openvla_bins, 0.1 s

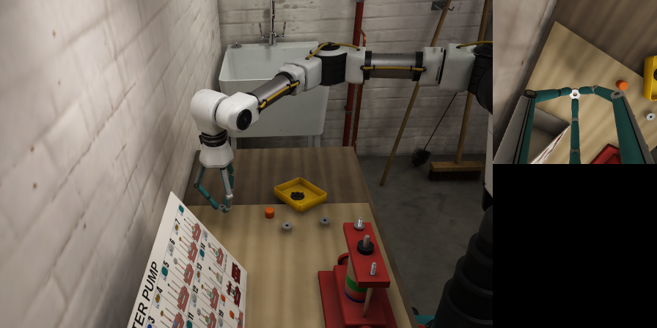R -66 113 1058, 5 83 56, 100 -2 -6, 17, tips 0 -14 199, 13 8 199, -13 8 199. Camera 788, -5 -83 -56

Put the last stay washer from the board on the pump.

133 117 114 128 128 128 4 128 128 128 128 128 128 128 128 128
